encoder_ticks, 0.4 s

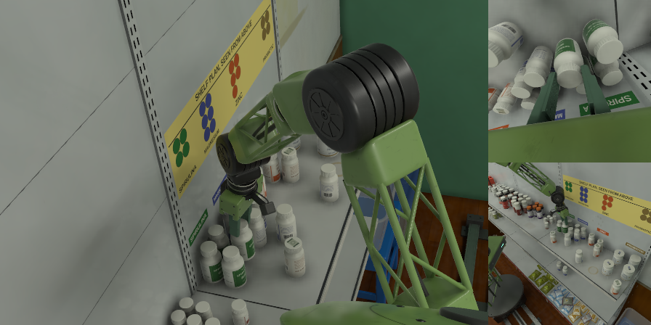R joints -11 23 112 7 36 -31, 754 147 110, 14 10 -99, -59 81 0, 36. Torso joints 616. Base. Camera -299 449 1145, 75 -24 -61, -38 -92 -11
1928,2312,3323,2129,2458,1692,36,616,0,0,2048

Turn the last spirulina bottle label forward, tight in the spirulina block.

1911,2309,3329,2067,2443,1965,28,616,0,0,2048
